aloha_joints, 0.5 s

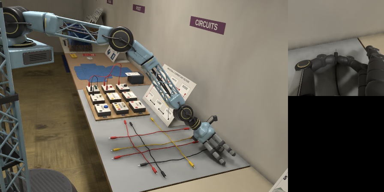R joints 50 90 -15 50 -16 -13 111, 642 -876 18, 44 -66 -61, -76 -63 15, 4, tips 0 -15 158, 30 98 175, 0 13 160, -30 114 165. Torso joints 707. Base. Camera -431 -1201 712, 72 58 -39, 65 -75 8
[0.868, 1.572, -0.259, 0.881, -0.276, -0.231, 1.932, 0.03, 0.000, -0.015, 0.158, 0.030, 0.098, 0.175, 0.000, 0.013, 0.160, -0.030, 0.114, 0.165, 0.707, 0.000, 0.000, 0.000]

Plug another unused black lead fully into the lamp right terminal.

[1.043, 1.354, -0.083, 1.183, -0.683, -0.595, 2.018, 0.00, 0.000, 0.001, 0.147, 0.030, 0.098, 0.176, 0.000, -0.011, 0.144, -0.030, 0.099, 0.174, 0.708, 0.000, 0.000, 0.000]
